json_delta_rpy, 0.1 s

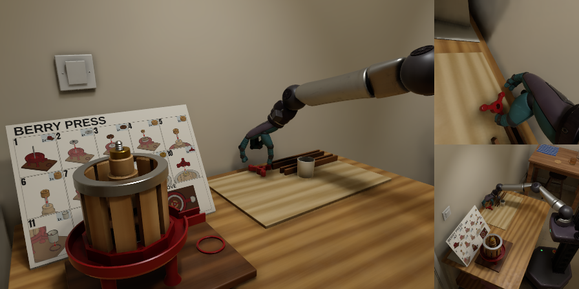R 733 -275 56, 0 0 -100, 96 29 0, 69, tips 15 5 124, 24 89 125, 6 89 125, -10 41 66, -22 39 59. Base. Camera 187 526 402, 64 -71 -29, -75 -66 -3

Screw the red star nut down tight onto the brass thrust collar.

{"arm": {"position": {"x": -0.2, "y": -0.2, "z": -7.4}, "grip": 0.69, "thumb": {"thumb_x": 0.0, "thumb_y": -3.9, "thumb_z": 0.5}, "index": {"index_x": 0.5, "index_y": -2.1, "index_z": -0.4}}}
